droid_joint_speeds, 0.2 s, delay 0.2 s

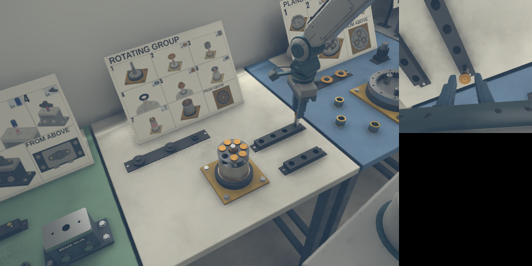R joints 37 41 19 110 -23 34 -63, 504 -183 84, -1 0 -100, 87 -49 -1, 31. Torso joints 586. Camera 51 473 746, 61 -38 -69, -60 -79 -10

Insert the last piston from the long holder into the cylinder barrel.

[-0.01, 0.01, 0.00, 0.00, 0.00, 0.00, 0.00, 1.00, 0.000]
